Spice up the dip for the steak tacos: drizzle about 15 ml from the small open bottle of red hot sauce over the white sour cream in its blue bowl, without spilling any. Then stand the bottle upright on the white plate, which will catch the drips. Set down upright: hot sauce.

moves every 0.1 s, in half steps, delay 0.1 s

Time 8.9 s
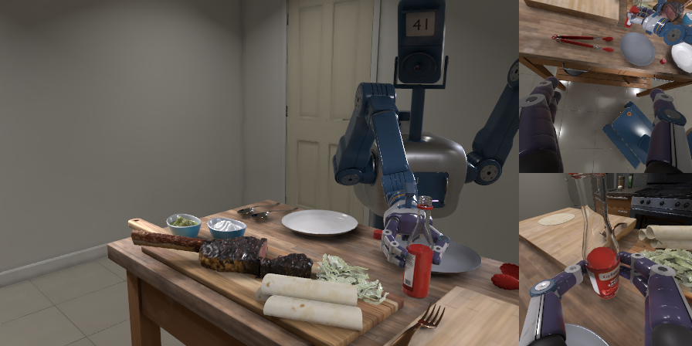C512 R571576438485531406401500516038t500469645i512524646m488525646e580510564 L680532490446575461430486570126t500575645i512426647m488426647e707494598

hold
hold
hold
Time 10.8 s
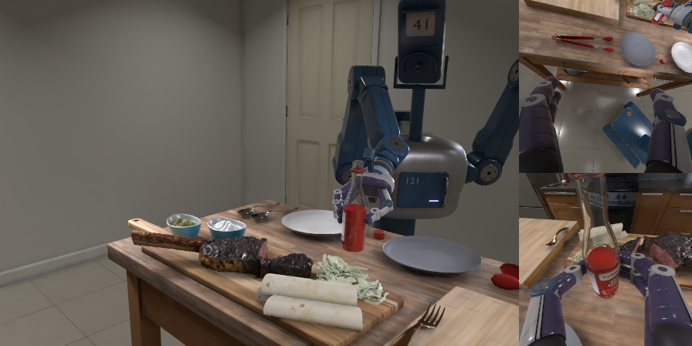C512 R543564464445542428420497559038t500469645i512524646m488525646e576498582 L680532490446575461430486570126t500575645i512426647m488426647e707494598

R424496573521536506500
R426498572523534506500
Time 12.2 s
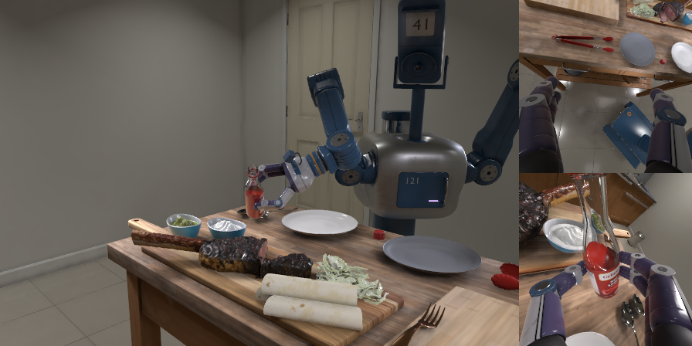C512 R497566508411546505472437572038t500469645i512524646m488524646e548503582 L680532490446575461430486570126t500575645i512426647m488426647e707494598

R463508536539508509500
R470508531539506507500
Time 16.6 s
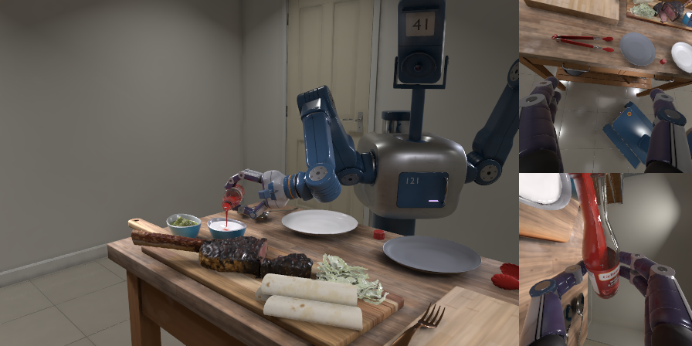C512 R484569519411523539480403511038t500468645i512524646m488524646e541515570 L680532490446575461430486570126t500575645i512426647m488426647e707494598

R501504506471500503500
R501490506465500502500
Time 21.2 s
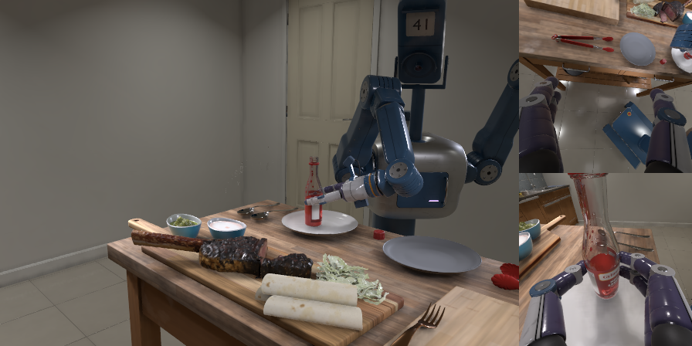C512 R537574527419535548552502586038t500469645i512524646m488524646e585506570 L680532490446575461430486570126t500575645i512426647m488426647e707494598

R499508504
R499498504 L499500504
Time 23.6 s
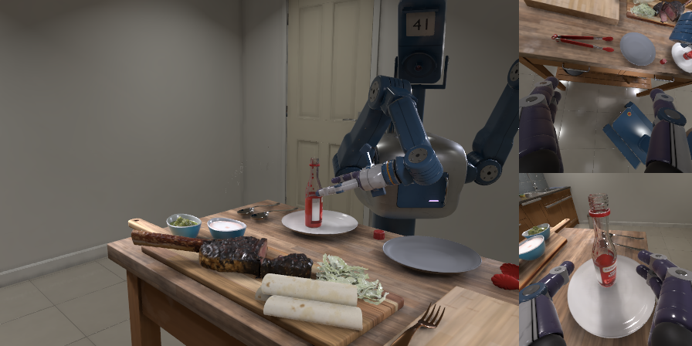C512 R546563521419535548552502586091t500445645i512554647m488554647e592507571 L680532490446575461430486570126t500575645i512426647m488426647e707494598

R520424493500500502500
R515438495
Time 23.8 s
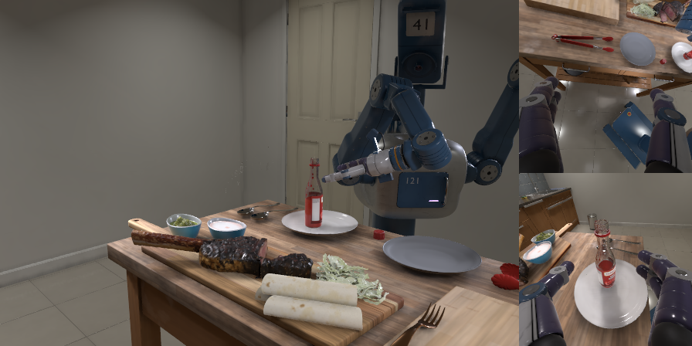C512 R549554520419535548552502586091t500445645i512554647m488554647e594506573 L680532490446575461430486570126t500575645i512426647m488426647e707494598

R509458498
R504474501
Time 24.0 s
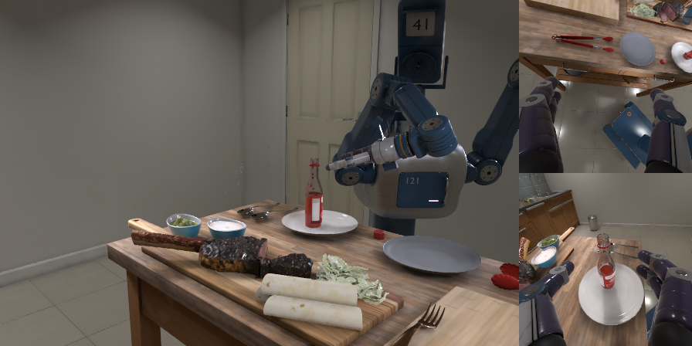C512 R551548519419535548552503586091t500445645i512554647m488554647e594505574 L680532490446575461430486570126t500575645i512426647m488426647e707494598

R501488504
hold
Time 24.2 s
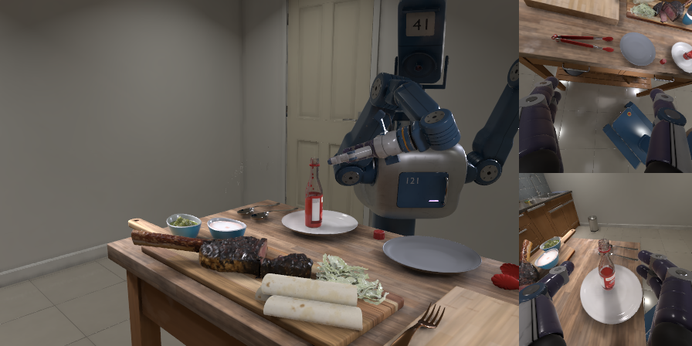C512 R552544518419535548552502586091t500445645i512554647m488554647e594505574 L680532490446575461430486570126t500575645i512426647m488426647e707494598

hold
hold
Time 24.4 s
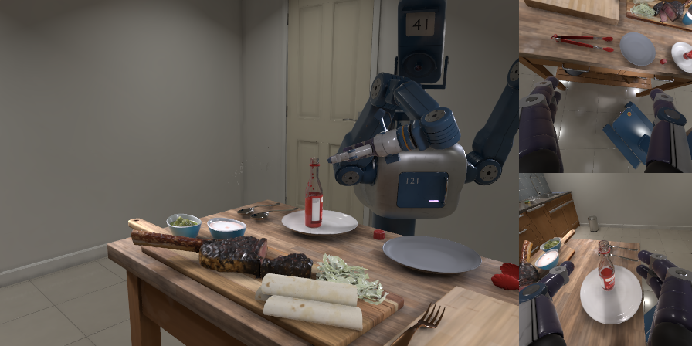C512 R552544518419535548552502586091t500445645i512554647m488554647e594505574 L680532490446575461430486570126t500575645i512426647m488426647e707494598

hold
hold
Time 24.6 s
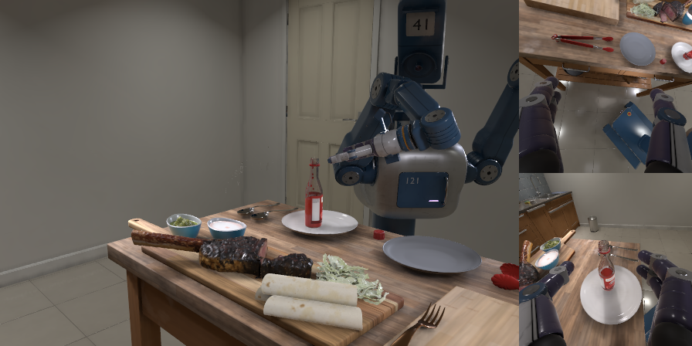C512 R552544518419534548552502586091t500445645i512554647m488554647e594505574 L680532490446575461430486570126t500575645i512426647m488426647e707494598

R499500504
hold
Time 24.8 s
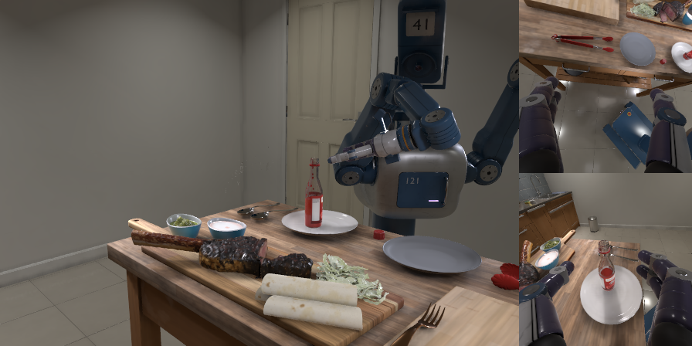C512 R552544518419534548552502586091t500445645i512554647m488554647e594505574 L680532490446575461430486570126t500575645i512426647m488426647e707494598

hold
hold
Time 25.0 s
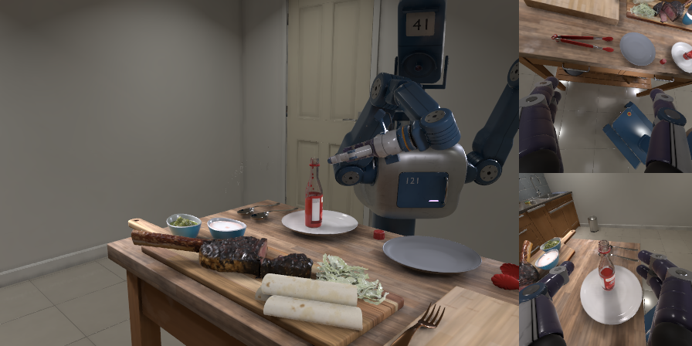C512 R552545518419534548552502586091t500445645i512554647m488554647e594505574 L680532490446575461430486570126t500575645i512426647m488426647e707494598

hold
hold
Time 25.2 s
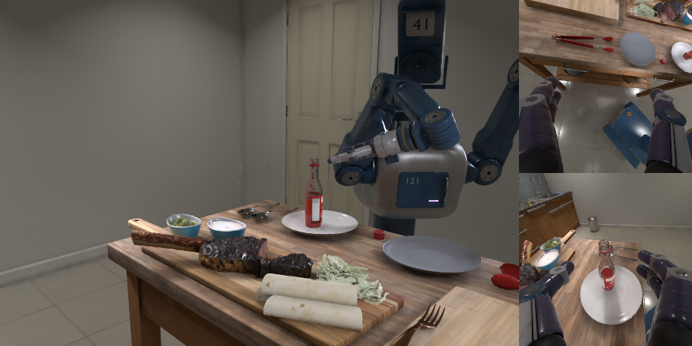C512 R551545518419534548552502586091t500445645i512554647m488554647e594505574 L680532490446575461430486570126t500575645i512426647m488426647e707494598

hold
hold
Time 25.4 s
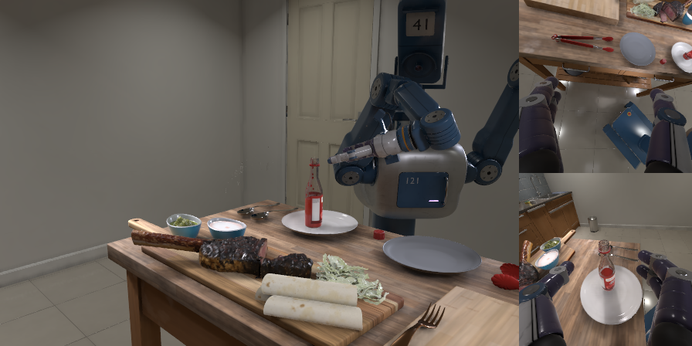C512 R551545518419534548552502586091t500445645i512554647m488554647e594505574 L680532490446575461430486570126t500575645i512426647m488426647e707494598

hold
hold
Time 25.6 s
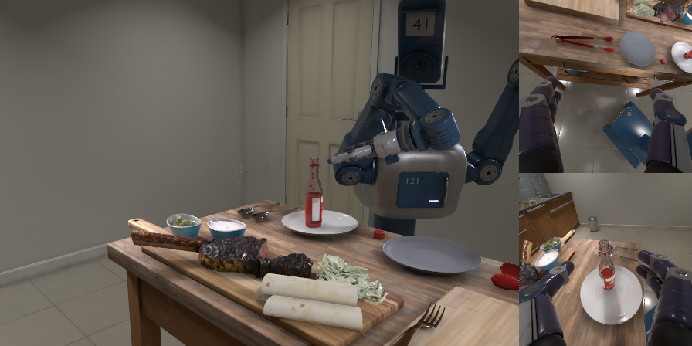C512 R551545518419534548552502586091t500445645i512554647m488554647e594505574 L680532490446575461430486570126t500575645i512426647m488426647e707494598

hold
hold
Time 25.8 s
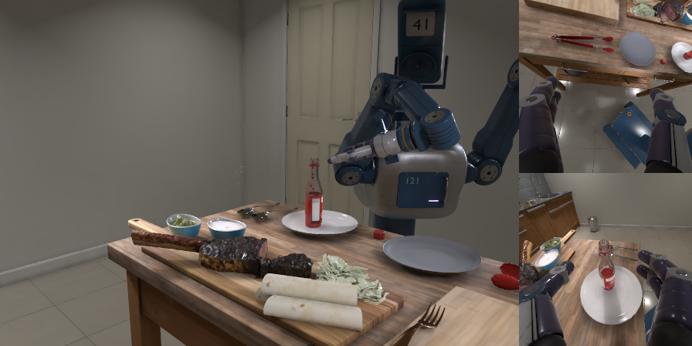C512 R551545518419534548552502586091t500445645i512554647m488554647e594505574 L680532490446575461430486570126t500575645i512426647m488426647e707494598

hold
hold
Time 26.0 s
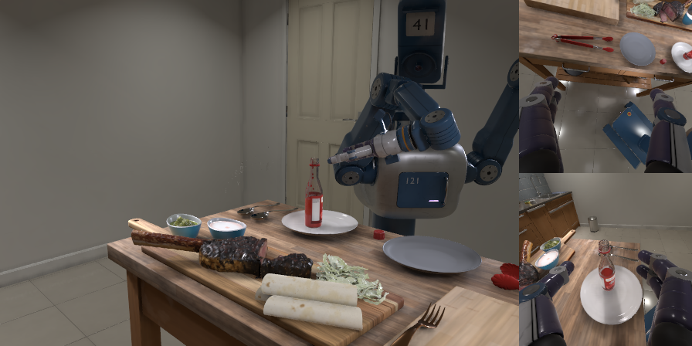C512 R551545518419534548552502586091t500445645i512554647m488554647e594505574 L680532490446575461430486570126t500575645i512426647m488426647e707494598

hold
hold
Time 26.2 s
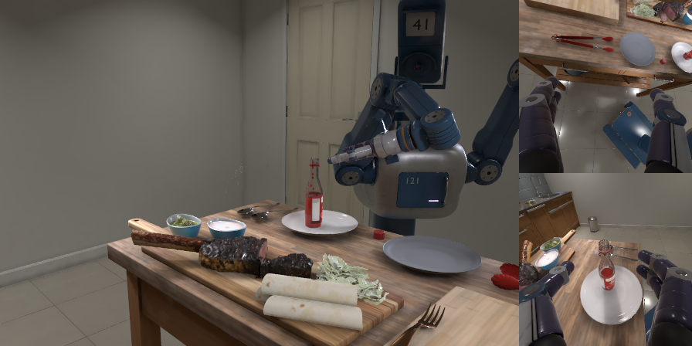C512 R551545518419534548552502586091t500445645i512554647m488554647e594505574 L680532490446575461430486570126t500575645i512426647m488426647e707494598

hold
hold
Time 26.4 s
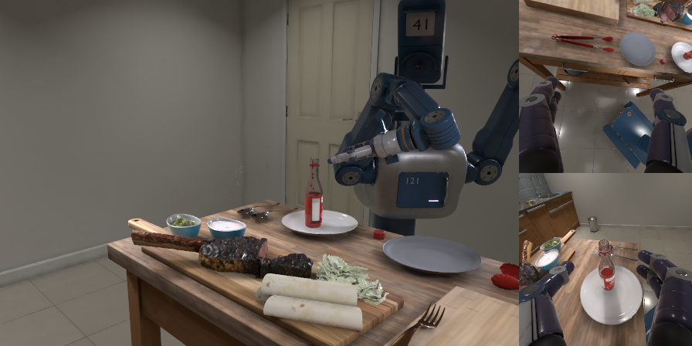C512 R551545518419534548552502586091t500445645i512554647m488554647e594505574 L680532490446575461430486570126t500575645i512426647m488426647e707494598

done
